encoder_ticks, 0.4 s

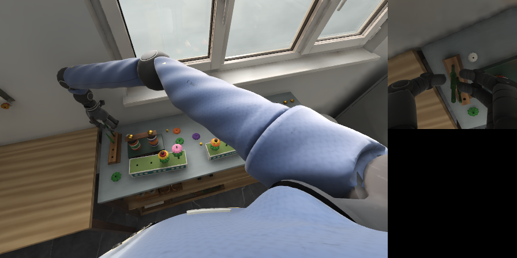R joints 79 -18 -105 45 -74 0 -90, 797 334 864, 0 1 -100, -43 -90 -1, 24, tips 0 -24 159, 15 23 160, -15 22 160. Torso joints 848. Base. Head -15 55. Camera 129 -18 1652, 55 -15 -82, -26 -97 0
2942,1838,855,2555,1207,2048,1020,24,0,-24,159,15,23,160,-15,22,160,848,0,0,2048,1877,2674

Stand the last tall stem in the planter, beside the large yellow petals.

2945,1887,866,2635,1205,2028,1048,24,0,-24,159,15,23,160,-15,22,160,848,8,24,2048,1878,2673
